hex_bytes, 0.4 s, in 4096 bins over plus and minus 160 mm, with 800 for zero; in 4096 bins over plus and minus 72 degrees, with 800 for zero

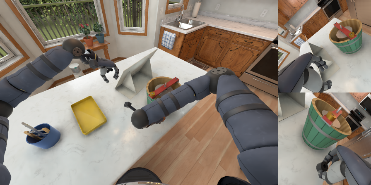R 69 551 269, 0 100 0, 71 0 71, 11, tips 16 30 124, 16 66 125, 6 45 62, -11 42 56, -22 42 51. L -153 368 434, 0 100 0, -74 0 -67, 34, tips 15 -23 124, 23 -71 126, 6 -71 126, -10 -40 67, -22 -39 60. Base. Head -2 48. Camera 661, 0 74 67, 100 0 0

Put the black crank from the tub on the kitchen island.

7D1794BA77F780687FFFF800800800800800800800800800800800800800800800800800800800800800A4A800800800800800800800800800800800800800800800800800800800800
